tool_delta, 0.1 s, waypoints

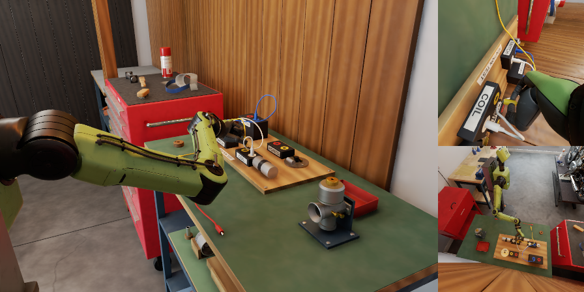R 89 439 1110, 88 46 8, -9 0 100, 0, tips 17 36 106, 19 58 108, 6 45 63, -10 43 55. Base. Camera 518, -1 38 93, 100 3 0

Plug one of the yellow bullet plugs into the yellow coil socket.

R500500500500500500501t502505497i501495497m500500501r500499500 B500500500
